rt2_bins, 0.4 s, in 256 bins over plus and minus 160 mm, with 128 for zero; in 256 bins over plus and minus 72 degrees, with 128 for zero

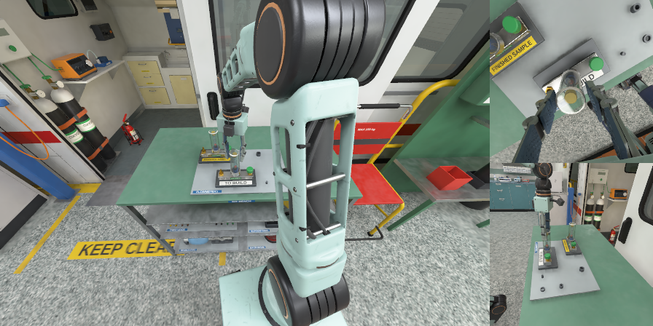R 496 48 172, 0 0 -100, -48 -88 0, 51. Camera -1 117 629, 69 -16 -71, -22 -98 0

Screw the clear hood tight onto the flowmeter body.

0 128 128 128 128 128 207 161
